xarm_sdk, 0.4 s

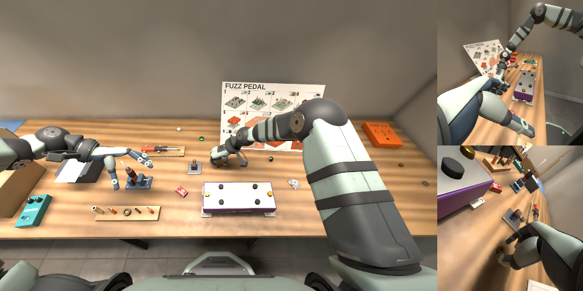R 515 1 25, -1 -1 -100, 9 100 -1, 14, tips 13 21 104, 13 58 105, 5 37 62, -8 34 55. L 354 240 225, -56 -51 -66, -67 75 -1, 81, tips 13 10 103, 18 -89 104, 3 -89 105, -11 -90 102. Base. Head 0 52. Camera 131 2 644, 62 0 -79, 0 -100 0
right.set_servo_cartesian([515.3, 1.2, 25.4, -179.6, -0.4, 174.9])
right.set_gripper_position(147)
right.move_thumb(13.0, 20.8, 104.3)
right.move_index(12.9, 58.1, 104.9)
right.move_middle(5.3, 36.6, 61.9)
right.move_ring(-8.4, 33.8, 55.1)
left.set_servo_cartesian([354.4, 239.9, 224.5, -179.1, -48.8, -138.8])
left.set_gripper_position(850)
left.move_thumb(12.6, 10.3, 103.3)
left.move_index(17.8, -89.0, 104.3)
left.move_middle(3.3, -89.5, 105.3)
left.move_ring(-10.6, -90.1, 102.1)
base.move(0.0, 0.0, 0.0)
head.move(0.0, 51.5)

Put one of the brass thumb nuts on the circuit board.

right.set_servo_cartesian([515.5, 1.3, 13.3, -179.6, -0.2, 174.9])
right.set_gripper_position(174)
right.move_thumb(13.0, 19.8, 104.6)
right.move_index(13.0, 59.0, 105.2)
right.move_middle(5.3, 37.0, 62.3)
right.move_ring(-8.4, 33.8, 55.9)
left.set_servo_cartesian([354.2, 239.7, 224.7, -179.2, -48.7, -138.8])
head.move(-0.1, 51.5)
